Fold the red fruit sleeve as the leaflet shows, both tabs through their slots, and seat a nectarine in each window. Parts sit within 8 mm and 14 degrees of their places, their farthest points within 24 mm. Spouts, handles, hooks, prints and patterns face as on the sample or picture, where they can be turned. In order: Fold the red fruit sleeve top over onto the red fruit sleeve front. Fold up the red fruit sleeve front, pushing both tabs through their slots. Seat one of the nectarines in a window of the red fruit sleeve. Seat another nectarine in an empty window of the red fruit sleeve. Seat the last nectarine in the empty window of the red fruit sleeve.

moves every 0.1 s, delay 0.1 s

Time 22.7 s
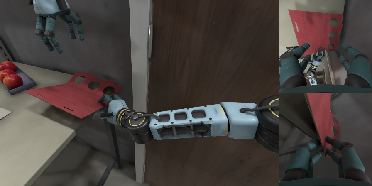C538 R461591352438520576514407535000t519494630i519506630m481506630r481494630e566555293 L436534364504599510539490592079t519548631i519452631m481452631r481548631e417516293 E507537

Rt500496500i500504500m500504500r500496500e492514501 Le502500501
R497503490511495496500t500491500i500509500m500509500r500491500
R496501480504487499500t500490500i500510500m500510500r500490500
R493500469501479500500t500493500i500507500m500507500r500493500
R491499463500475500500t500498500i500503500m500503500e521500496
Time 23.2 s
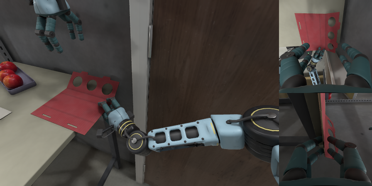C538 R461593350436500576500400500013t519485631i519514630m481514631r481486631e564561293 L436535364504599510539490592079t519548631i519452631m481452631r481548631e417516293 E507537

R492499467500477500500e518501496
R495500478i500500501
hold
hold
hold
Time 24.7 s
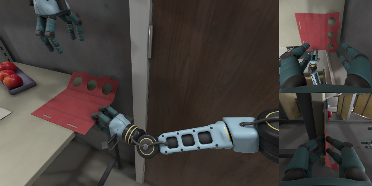C538 R457593338417500556500400500000t519492632i519508632m481509631r481492631e571562292 L436535364504599509539490592079t519548631i519452631m481452631r481548631e417516293 E507537

R501491499525499490500t500506497i500489495m500492496r500509496e495492502
R500486498542499484500t500516490i500473483m500477485r500525484e492487502
R499482495555499479500t500525484i500462470m500466473r500537471e489480503
R498482491564499476500t500525483i500459466m500465471r500539467e486479503
R497484487568499474500t500523484i500459465m500466472e485476502
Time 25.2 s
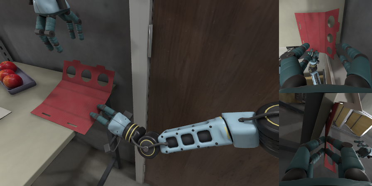C538 R457588338416490553482413455000t519496630i519507632m481505630r481493631e569557292 L436534364504599510539490592079t519548631i519452631m481452631r481548631e418516293 E507537

R495488484566499475500i500460467m500466473r500538469e483479502
R495492483560500477500t500522485e488485501
R496495486544500483500e496493500
Re501502500
R501501500497500501500
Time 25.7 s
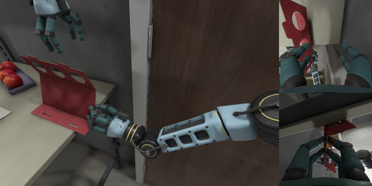C538 R455584332411479540464479409000t519496629i519507632m481505630r481493631e564550293 L436535364504599509539490592079t519548631i519452631m481452631r481548631e417516293 E507537

R504503507472500511500e510513499
R506507513451500519500e512518499
R508511515438500523500e513521498 L501501499
R507514514432500526500e514522497 L501511502501499500500
R506517512432500526500i500460466r500538468e514523496 L502524506502499499500
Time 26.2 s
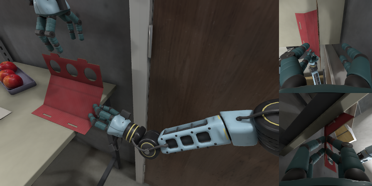C538 R456586336414485549473432432000t519496630i519507631m481505630r481494631e567556293 L436535364504599510539490592079t519548631i519452631m481452631r481548631e417516293 E507537

R504517508438500524500e512521496 L503544512504499498500
R503515505449500520500e510518496 L503560517506499498500
R502510501466500513500 L504571520507499497500
L504574520507499497500
L504565517506499497500
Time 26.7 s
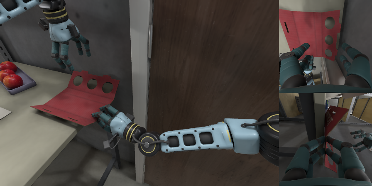C538 R458593339417499555499400497000t519495630i519506631m481505630r481494631e572563291 L437555370506599516537483591079t519548631i519452631m481452631r481548631e408523293 E507537

L504550513505499498500
L503530507
L502515503
L501505500501500499500
hold
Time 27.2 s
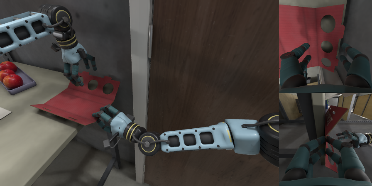C538 R458593339417500555500400500000t519495630i519506631m481505630r481494631e572564291 L438572375508598521536478591079t519548631i519452631m481452631r481548631e403530294 E507537

hold
hold
L504513504500501500500
L506525509
Rt500523486i500460465m500466473 L506530508499502501500
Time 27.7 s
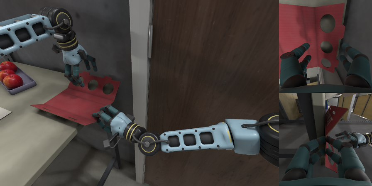C538 R458593339417500555500400500000t519495630i519506631m481505630r481494631e572564291 L438574376509597521536478591079t519548631i519452631m481452631r481548631e402531295 E507537

L502524501497502501500
R500499498 L490509482491508501500
R500499498500501500500 L479495465483515503500
L474487459477522510500
R500499500500502500500 L475485462475525518500r500495501e521489507
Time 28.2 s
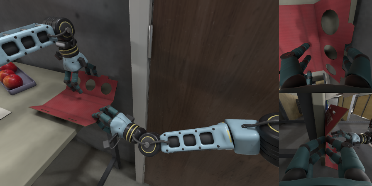C538 R458593339417500555500400500000t519495630i519506631m481505630r481494631e572564291 L435580371508599509546489588081t519549631i519452631m481452631r481553630e402534296 E507537

L482486469478520525500r500494501
R502499499500502500500 L489486472482512529500r500494501
R501499499500503500500 L495486474487504530500
R501499499500504500500 L498487474490498528500
R500500500 L498490474496494522500
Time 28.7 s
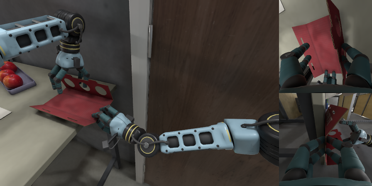C538 R458593339418500557500400500000t519495630i519506631m481505630r481494631e572563291 L428574359473595484559529576080t519548631i519452631m481452631r481548631e410529298 E507537

R500500500499504500500 L497493473502493515500r500497500
R500499500499504501500 L494498471509493507500
R500499500499505501500i500461467r500538468 L492502469515493501500
L490510467521494495500t500496500
R501499500500504500500 L490516467526494491500r500498500
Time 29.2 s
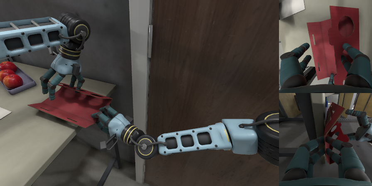C538 R457593339420500559500400500000t519494630i519505630m481506630r481495631e571563291 L426573348460591489546530583082t519551631i519452631m481452631r481548631e405525293 E507537

L491522468527495488500
R501499501 L493525471527496488500t500495501
L496524479526499488500
L499521488525502488500
R501499500499500501500 L502514497521504490500t499497501r500496501
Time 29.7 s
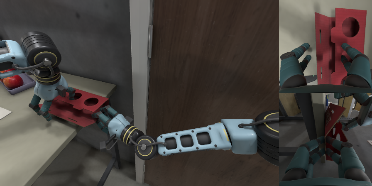C538 R458593339421500561499400500000t519494630i519505630m481506630r481495631e571563292 L422582339473594523543490590079t519547631i519452631m481452631r481549631e382533276 E507537

R501499500500499501500 L504508504516505492500
R501499500500496501500 L506502511508503496500t499500500
R502499500500495501500 L508498515500500500500r500496500
R502499500500494500500 L510493516490497504500t500502500
R502499499500495500500 L510490514484494506500r500499500
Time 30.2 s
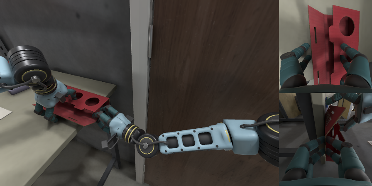C538 R458593339418500558500400500000t519494630i519506631m481506630r481494631e572564291 L424585342481591537544474586077t518546631i519452631m481452631r481546632e377540270 E507537

R502499498500496500500 L509491509486495506500t500502500r500502500
R501499498 Lr500503500
hold
Li500503501
L501500499499500500500t501501500
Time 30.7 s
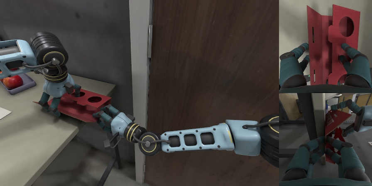C538 R458593339417500555500400501000t519495630i519506631m481505630r481494631e573565291 L426582345474594523541489591081t518547631i519450631m481452631r481547631e385532279 E507537

Rt500523486i500461465r500538467
Lt500502499
Li500504500
hold
Lm500501501
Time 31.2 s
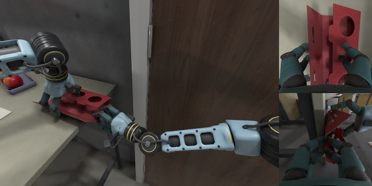C538 R458593339417500555500400501000t519494630i519506631m481505630r481494631e573565291 L426582345474594522541490591082t519549631i519451631m481452631r481548631e385532279 E507537

Lt500493500i500501500m500507500r500495499
Lt500487500m500512500r500489499
Lt500486501i500500501m500499500r500489500
Lt500499500i500503500m500501500r500499500
Lt500499500i500508500m500506500r500497500
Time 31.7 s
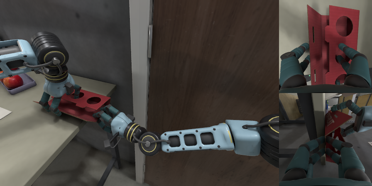C538 R458593339416500555500400500000t519494630i519506631m481506630r481495631e573565291 L426582345474594522541490591071t519538631i519451631m481454631r481539631e385532279 E507537

Lt500499500i500511500m500511500r500496500
Lt500494500i500513500m500513500r500492500
Lt500493500i500512500m500511500r500492500
Lt500493499i500511499m500509499r500493499
Lt500493499i500511499m500508499r500493499
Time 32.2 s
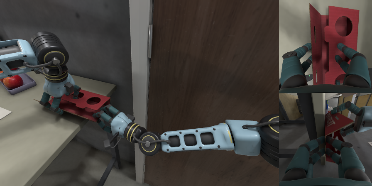C538 R458593339416500555500400500000t519494630i519506631m481506630r481495631e573565291 L426582345474594522541490591059t519536631i519460631m481465631r481532631e385532279 E507537

Lt500493499i500510499m500508499r500493499
Lt500493500i500510499m500507499r500494499
Li500507500
Lt500498500i500504500m500502500r500499500
Lt500501500i500501500m500500501r500501500
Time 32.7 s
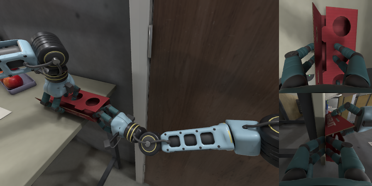C538 R458593339416500555500400500000t519494630i519506631m481506630r481495631e573565291 L426582345474594522541490591044t519528630i519467631m481471630r481526630e385532279 E507537

Rt500522487r500538466 Lm500499500r500502500
Li500499500m500499500r500503500
Lt500502501m500499500
Lr500502501
hold
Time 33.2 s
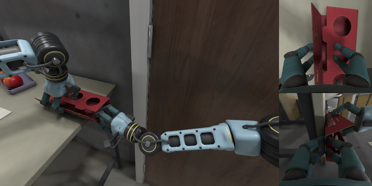C538 R458593339416500555500400500000t519494630i519506631m481506630r481494631e573565291 L426582345474594522541490591049t519530631i519464631m481469631r481529630e385532279 E507537

hold
Li500501500m500499500r500501500
hold
L501499500
L501498500500501500500
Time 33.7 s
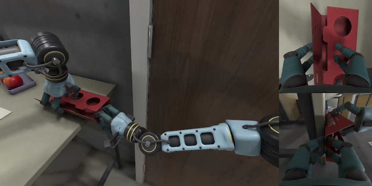C538 R458593339416500555500400501000t519494630i519506631m481506630r481494631e573565291 L426582345474594522541490591051t519531631i519463631m481467631r481531631e385532279 E507537

L501497500t500497500i500507500m500505500r500495500
Lt500494499i500513499m500511499r500490499
L501498499500501500500t500492498i500516498m500514497r500487497
hold
L501500499t500491498i500514497m500513497r500488497
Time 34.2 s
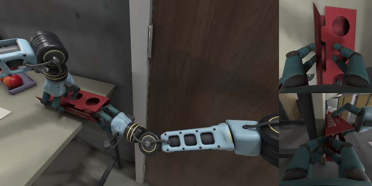C538 R458593339416500555500400501000t519494630i519506631m481505630r481494631e573565291 L426582345475594523542490590037t519525630i519471630m481474630r481523630e385532279 E507537

L501502499i500511498m500511498r500490498
L501504499t500493499i500510498m500510498r500491498
L501505499t500495500r500492498
L501505499m500510498
L501506499
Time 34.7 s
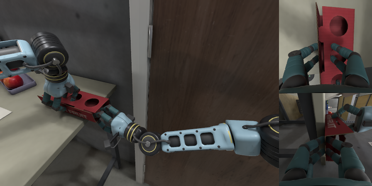C538 R458593339416500555500400500000t519494630i519505631m481505630r481494631e573565291 L426582345474594523542489590028t519520629i519476630m481478630r481519630e385532280 E507537

L501507499
hold
hold
hold
hold
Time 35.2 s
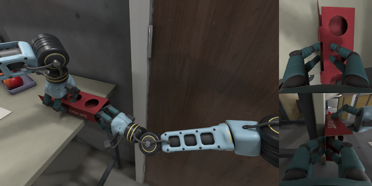C538 R458593339416500555500400500000t519494630i519505631m481505630r481494631e573565291 L426583345474594524542489590022t519518629i519479629m481480630r481517629e385532280 E507537

hold
L500502500
L500500500
L500499500
L501498499
L501498499
Lm500506498
